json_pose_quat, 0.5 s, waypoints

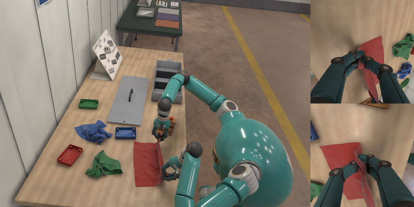R 465 -97 80, 2 0 -100, -100 0 -2, 0, tips 0 -5 145, 12 -1 146, -12 1 147. L 424 164 84, 45 -6 -89, 88 -14 46, 0, tips 0 2 145, 12 -3 146, -12 -5 147. Base. Camera 495 975 1087, 1 -81 -58, -99 -7 8
{"right": {"position": [0.465, -0.097, 0.080], "rotation": [0.008, -0.708, 0.706, -0.008], "gripper": 0.000, "thumb": [0.000, -0.005, 0.145], "index": [0.012, -0.001, 0.146], "middle": [-0.012, 0.001, 0.147]}, "left": {"position": [0.424, 0.164, 0.084], "rotation": [0.174, 0.739, 0.631, 0.158], "gripper": 0.000, "thumb": [0.000, 0.002, 0.145], "index": [0.012, -0.003, 0.146], "middle": [-0.012, -0.005, 0.147]}, "base": [0.000, 0.000, 0.000]}

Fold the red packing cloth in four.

{"right": {"position": [0.481, -0.099, 0.080], "rotation": [-0.017, -0.708, 0.706, 0.016], "thumb": [0.000, 0.023, 0.127], "index": [0.012, -0.022, 0.133], "middle": [-0.012, -0.022, 0.133]}, "left": {"position": [0.441, 0.165, 0.088], "rotation": [0.200, 0.762, 0.593, 0.165], "thumb": [0.000, -0.027, 0.126], "index": [0.012, 0.018, 0.134], "middle": [-0.012, 0.019, 0.133]}}
